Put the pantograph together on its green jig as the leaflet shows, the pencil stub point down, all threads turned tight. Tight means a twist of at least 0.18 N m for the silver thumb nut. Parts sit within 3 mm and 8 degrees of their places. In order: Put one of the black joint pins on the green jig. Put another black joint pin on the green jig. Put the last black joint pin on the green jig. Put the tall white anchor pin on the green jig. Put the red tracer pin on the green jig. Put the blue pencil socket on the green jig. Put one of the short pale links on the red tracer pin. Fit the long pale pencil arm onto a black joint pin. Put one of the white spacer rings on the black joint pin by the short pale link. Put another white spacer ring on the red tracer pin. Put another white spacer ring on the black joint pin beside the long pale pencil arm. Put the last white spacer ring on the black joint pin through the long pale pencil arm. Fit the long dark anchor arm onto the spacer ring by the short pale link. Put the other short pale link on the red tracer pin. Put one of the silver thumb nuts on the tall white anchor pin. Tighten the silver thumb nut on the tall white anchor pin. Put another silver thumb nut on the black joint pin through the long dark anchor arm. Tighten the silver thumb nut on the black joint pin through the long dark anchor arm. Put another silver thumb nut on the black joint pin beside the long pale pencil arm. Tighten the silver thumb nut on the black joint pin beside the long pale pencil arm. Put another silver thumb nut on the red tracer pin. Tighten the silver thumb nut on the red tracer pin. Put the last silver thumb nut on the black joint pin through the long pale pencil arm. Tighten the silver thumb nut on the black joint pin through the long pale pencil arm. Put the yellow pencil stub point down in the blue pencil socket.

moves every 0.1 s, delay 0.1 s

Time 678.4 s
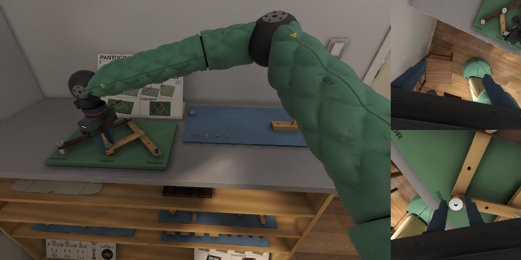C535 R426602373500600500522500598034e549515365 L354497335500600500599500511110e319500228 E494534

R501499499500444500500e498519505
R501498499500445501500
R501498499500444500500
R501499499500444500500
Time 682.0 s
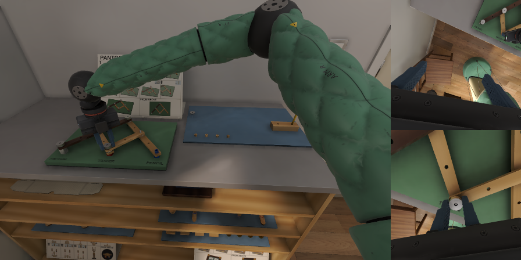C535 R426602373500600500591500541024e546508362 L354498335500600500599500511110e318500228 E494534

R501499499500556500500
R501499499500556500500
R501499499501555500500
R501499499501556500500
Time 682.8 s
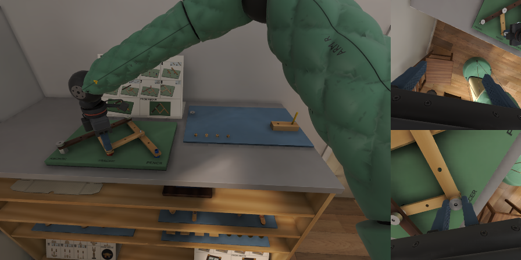C535 R426602373500600500548500412023e539491353 L354497335500600500599500511110e319499228 E494534

hold
R502498499500503500500
hold
hold
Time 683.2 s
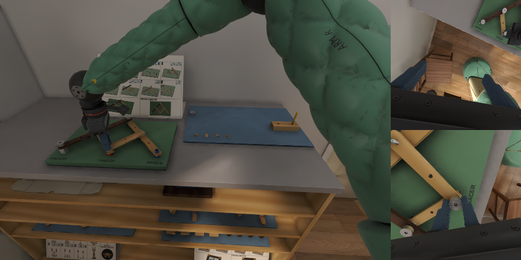C535 R426602373500600500529500404023e537487350 L355497335500600500599500511110e319499228 E494534

R501498499500499500511
R502498499500493500500
R502498499500475500500
R501499499500455500500
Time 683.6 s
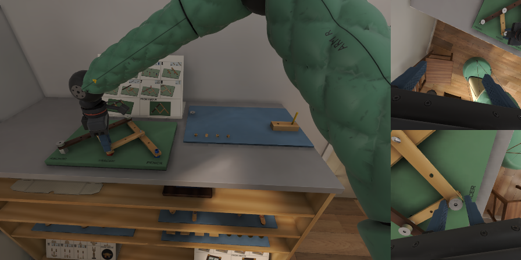C535 R426602373500600500536500407034e537488351 L355497335500600500599500511110e319499228 E494534

R501499500500445500500
R501499500500444500500
R501498499500442500500
R500499498500443500500e503528513
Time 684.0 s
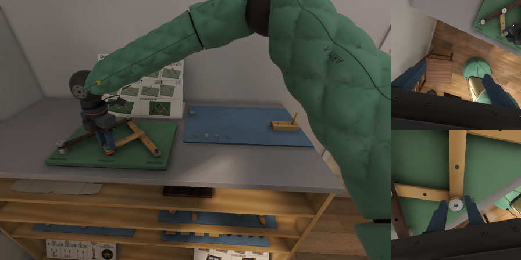C535 R426602373500600500591500459034e542497357 L355497335500600500599500511110e319499228 E494534

R501498499500443500500
R501499499500443501500
R501498499500443501500
R501499499500446500500e500524509
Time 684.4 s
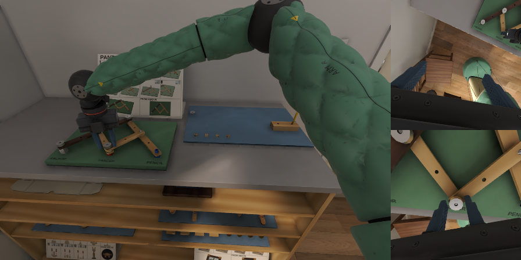C535 R426602373500600500592500539034e546507362 L354497335500600500599500511110e319499228 E494534

R501499499501466500500
R501499499501486500500
hold
hold
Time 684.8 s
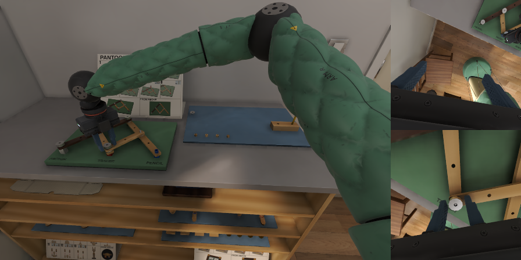C535 R426602373500600500568500573034e548512364 L354497335500600500599500511110e319500228 E494534

R501498499500503501466
R501498499500507501500
R501498499500518500500
R501498499500528500500
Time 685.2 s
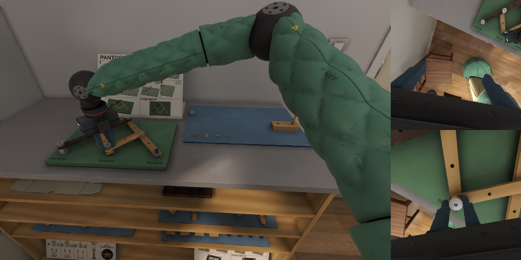C535 R426602373500600500576500565025e547511363 L354497335500600500599500511110e318500228 E494534

R501498499500530500500
R501498499500525500500
R501498499500517500500
R501498499500510500500
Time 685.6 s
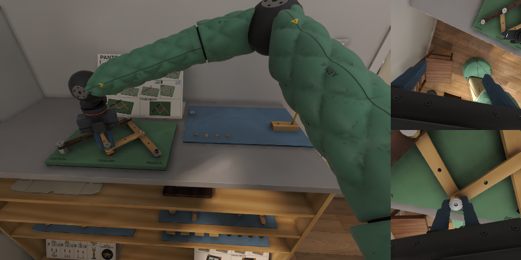C535 R426602373500600500594500534023e546508362 L354497335500600500599500511110e319500228 E494534

R501498499500508500500
R501498499500508500500
R501498499500508500500
R501498499500508500500
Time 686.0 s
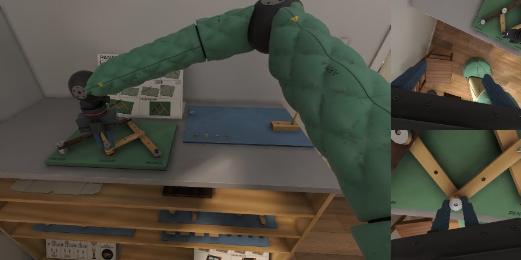C535 R426602373500600500597500526023e546507362 L354497335500600500599500511110e319500228 E494534

R501498499500508500500e493500499
R501498499500508500500
R501498499500508500500
R501498499501509500500
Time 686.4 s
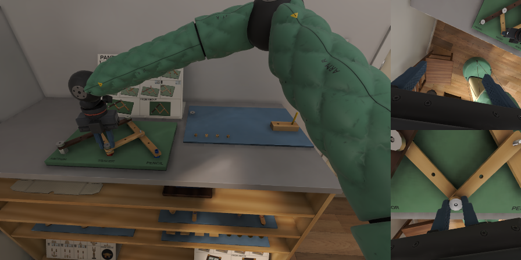C535 R426602373500600500599500515023e545505361 L354497335500600500599500511110e319500228 E494534

R501498499501509500500
R501499499500508501500
R501498499500499500500
hold
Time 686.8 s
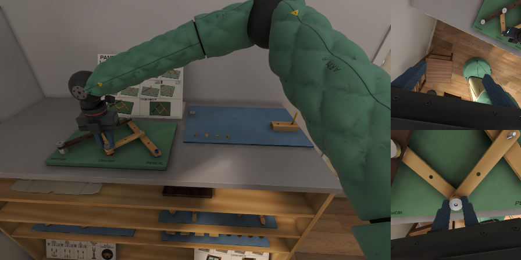C535 R426602373500600500600500507023e545504360 L354497335500600500599500511110e319500228 E494534

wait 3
R501498499500501500500
R501498499500503500500
R501498499500509500500
R501498499500514500500
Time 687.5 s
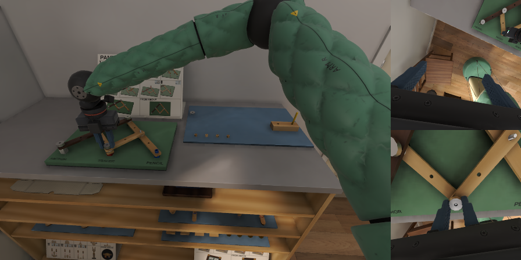C535 R426602373500600500600500508023e545504360 L354497335500600500599500511110e319500228 E494534

R501498499500516500500
R501498499501515500500
R501498499501511500500
hold
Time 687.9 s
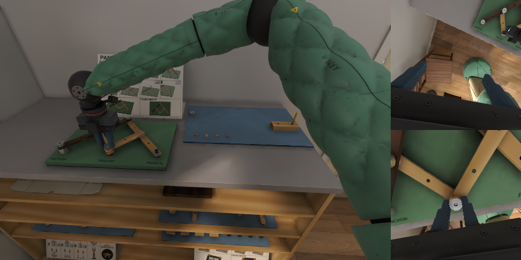C535 R426602373500600500600500491023e544502359 L354497335500600500599500511110e318500228 E494534

hold
R501498499500502500515
hold
hold
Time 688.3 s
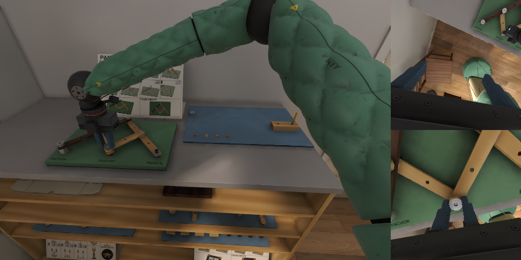C535 R426602373501600501599500487029e544502359 L354497335500600500599500511110e319500228 E494534

hold
hold
hold
R502495500500501501500
R503490501500502501500
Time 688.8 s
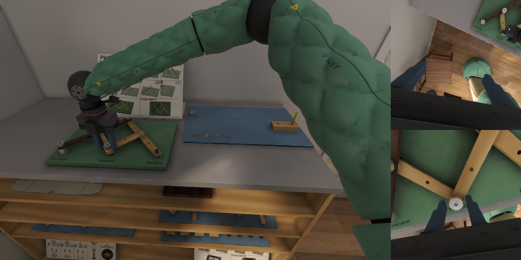C535 R426602373501600501599499486038e544502359 L354498335500600500599500511110e319500228 E494534

R508486505500505500500
R514486510500508500500
R523488518500512500500
R530491524500515500500
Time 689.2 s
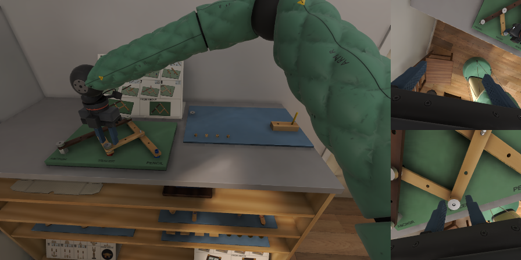C535 R428598376500600501598500479038e547499359 L355497335500600500599500511110e319500228 E494534

R534495528500517500500
R537497531500519500500
R538498532500520500500
R539498532500520500500e520501501
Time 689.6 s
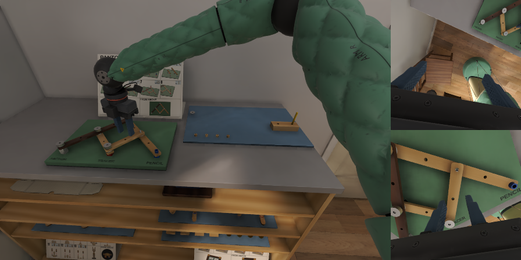C535 R441596387500600500590500457038e558497358 L354497335500600500599500511110e318500228 E494534

R538498531500519500500e518501500
R538498531500519500500
R538498532500520500500
R537498531500520500500
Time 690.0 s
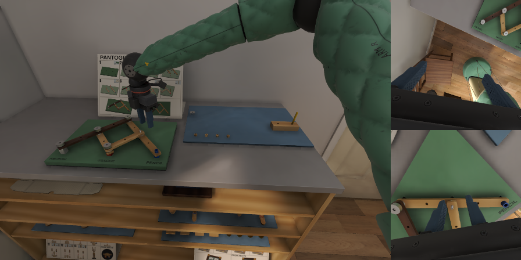C535 R459596402500600500572500431038e571496357 L354497335500600500599500511110e318500228 E494534

R539499532500520500500
R538499532501520500500
R537499531501519500500
R537498530500519500500
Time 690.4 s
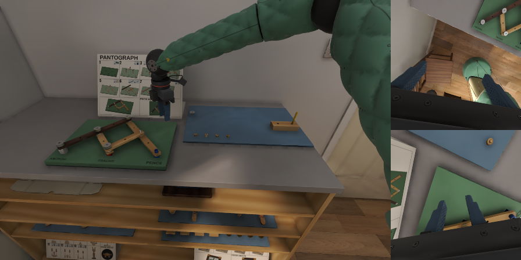C535 R474596415500600500549500413038e580496357 L354497335500600500599500511110e318500228 E494534

R538498531500520500500
R537499531500519500500
R536499532501519500500
R534499533501520500500e509520508
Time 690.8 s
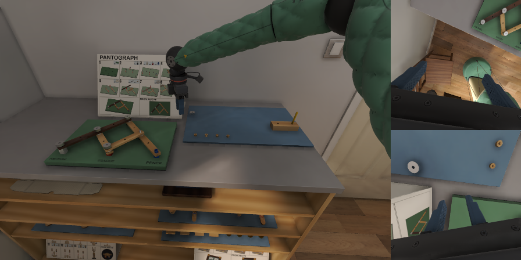C535 R487596427500600500526500404038e585497356 L354497334500600500599500511110e318500228 E494534

R526498534500519500500e502524511
R519501537500519500500e491524513
R509506533500516500500
R502512527501512500500
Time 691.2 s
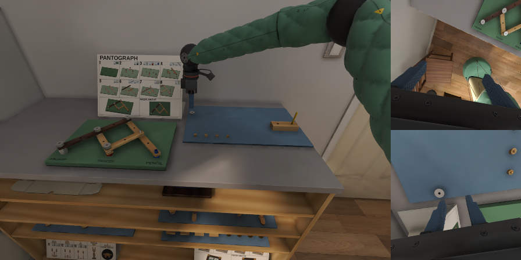C535 R498596442499600500498500400038e588504358 L354497334500600500599500511110e317500228 E494534

R500517518501508500500
R500517509501504500500
R501514503
R501510500
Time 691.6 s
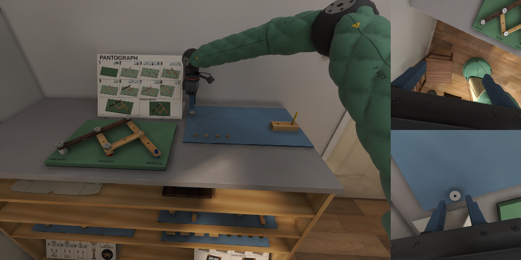C535 R499603450500600500486500401038e584509361 L354498334500600500599500511110e318500228 E494534

R501504499
hold
hold
hold
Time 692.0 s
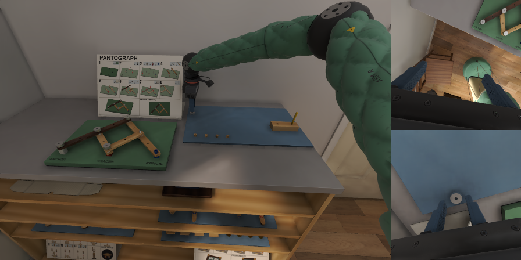C535 R499606450500600500486500401038e583511362 L354498334500600500599500511110e318500228 E494534

R501502499
R501505499
R501510499
R501513499
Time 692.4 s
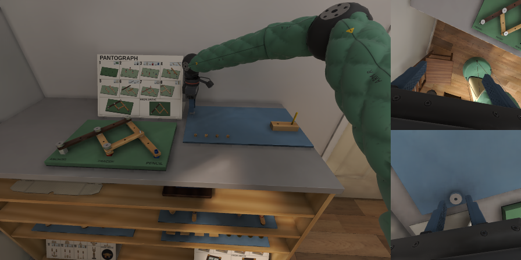C535 R499608451500600501486500401038e583512363 L354498334500600500599500511110e318500228 E494534

R501512499
R501508499
hold
hold
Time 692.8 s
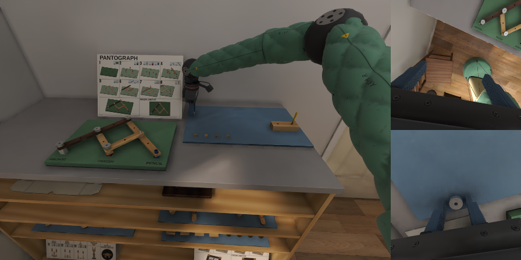C535 R499613451500600500486500401038e582514363 L354498334500600500599500511110e318500228 E494534

R501498499
hold
R501499499500500500462
hold
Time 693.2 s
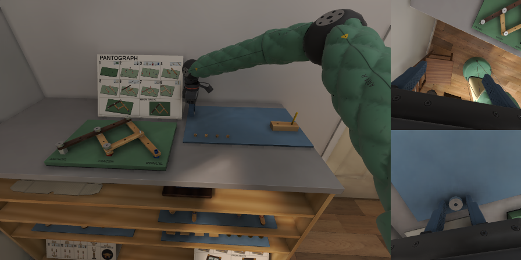C535 R498613451500600500486500401038e582514363 L354498334500600500599500511110e318500228 E494534

hold
R501498499
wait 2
R501494499
R501488499500501500500
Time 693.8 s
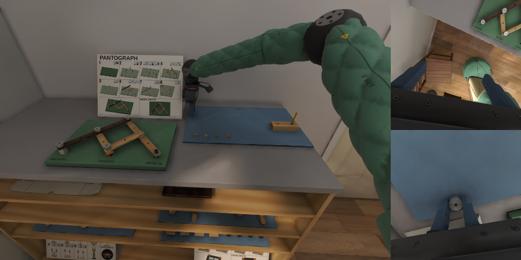C535 R498613451500600500486500401024e582514363 L354498334500600500599500511110e318500228 E494534

R501477499
R501469498500500500500
R498465494500497500500
R495466488500494500500
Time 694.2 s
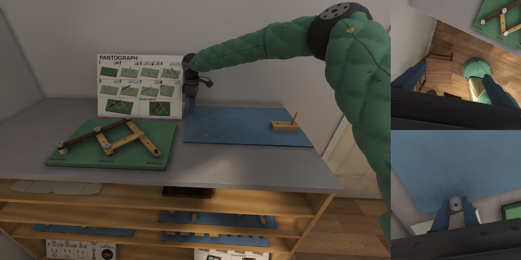C535 R498603450500600500485500401024e583509361 L354498334500600500599500511110e318500227 E494534

R489473479500489500500
R484484472500485500500
R478492466500482500500e492495499
R474496464500480500500e489497500
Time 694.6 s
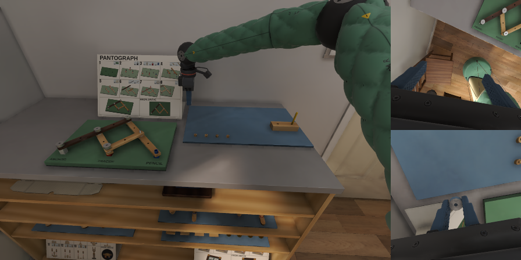C535 R494595443500600501499501400024e585504359 L354498334500600500599500511110e318500228 E494534

R470498463499479500500e486500502
R468499464499478500500
R468499466500478500500
R468499466500478501500
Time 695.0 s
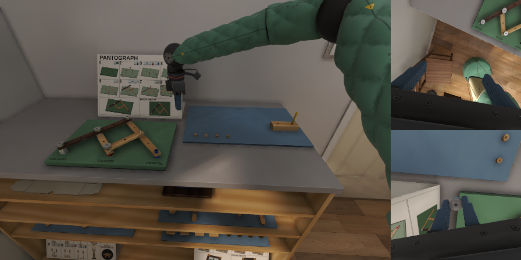C535 R480594427500600500533500406024e580501359 L354498334500600500599500511110e318500228 E494534

R468498466500479501500
R467498465500479500500
R468499466500479500500
R468499466499479500500
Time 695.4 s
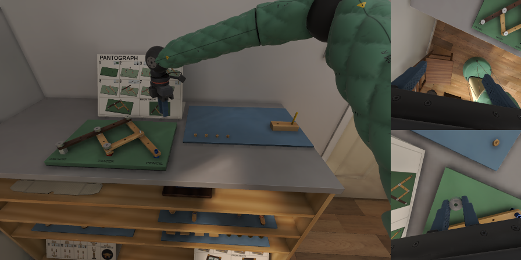C535 R467594415500600501557501418024e576501359 L354498334500600500599500511110e318500228 E494534

R467499465499478501500
R469499467500479501500
R474501471500482500500
R479502477500486500500
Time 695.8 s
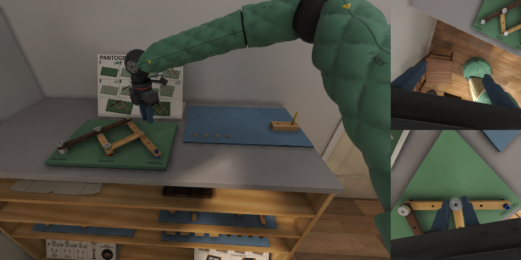C535 R454594401500600500579500439024e569501360 L354498335500600500599500511110e318500228 E494534

R487503485500491500500e483506503
R493503491500495501500e488505502
Re491505502
R501499498
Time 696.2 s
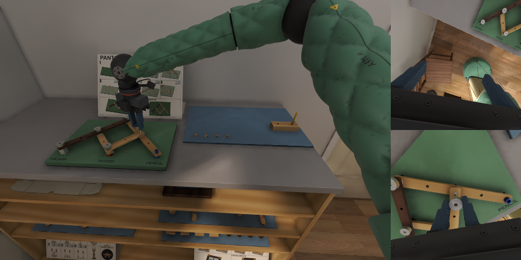C535 R447596394499600500588501452024e564502360 L354498335500600500599500511110e318500228 E494534

R501498499500500500500
hold
hold
R502499500
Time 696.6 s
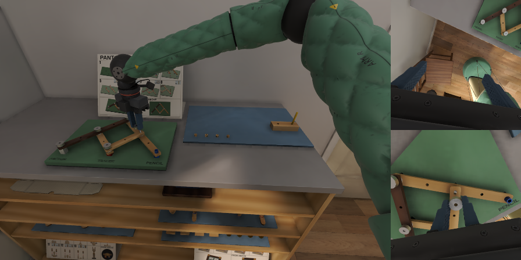C535 R447596394499600500588500452024e564502360 L354497335500600500599500511110e318500228 E494534

R503500501
R503501502
R503502502
R503502502
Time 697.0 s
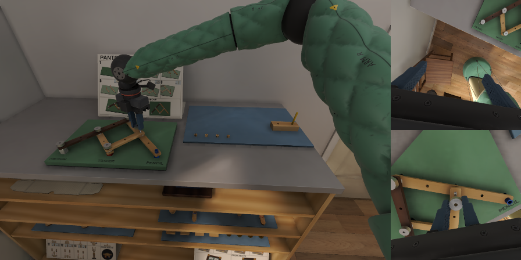C535 R447597395499600500588500452024e564502361 L354497335500600500599500511110e318500228 E494534

R503502502
R503502502
R503503501
R502503500
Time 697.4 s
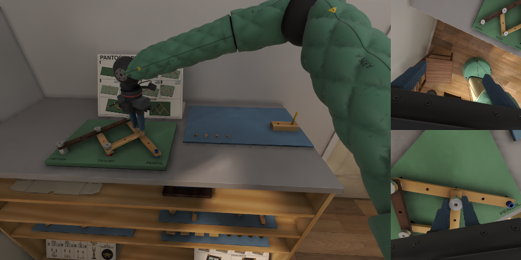C535 R448598396499600500588500452024e565503361 L354497335500600500599500511110e318500228 E494534

R501504499
R501504499
R501504499
R501502499
